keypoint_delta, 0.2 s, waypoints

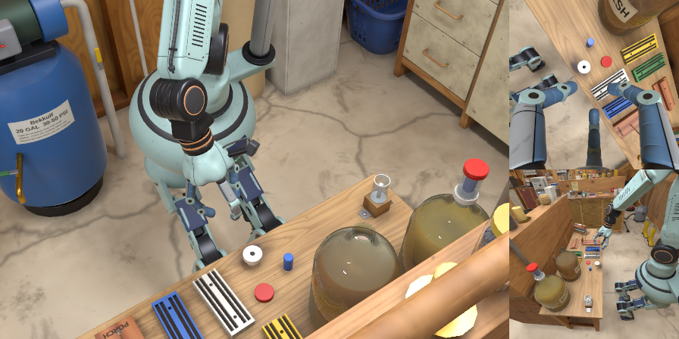R -68 902 697, 28 94 -19, -43 -6 -90, 50, tips 0 -37 146, 27 15 145, -27 15 145. Base. Camera 1094, -1 75 66, 100 1 0

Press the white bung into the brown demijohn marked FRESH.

R536533490474509525474510511t500500501i504502502m496502502 B500500500
